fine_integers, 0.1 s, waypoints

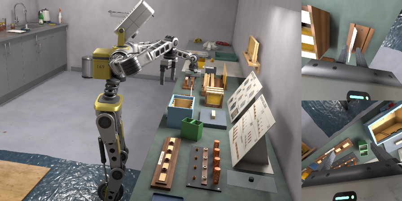R 330 -300 328, 0 0 -100, 49 87 0, 110. L 546 313 122, 2 -1 -100, -99 16 -2, 25. Base. Camera 242 -1986 810, 0 94 -34, 100 2 6
32991,-29959,32778,-7977,-30354,13,11000,54558,31341,12183,-20260,23884,-263,2503,0,0,0

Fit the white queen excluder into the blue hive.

33104,-30019,32762,-7843,-30401,-12,11000,54558,31341,10583,-20264,23875,-268,2503,1,1,1
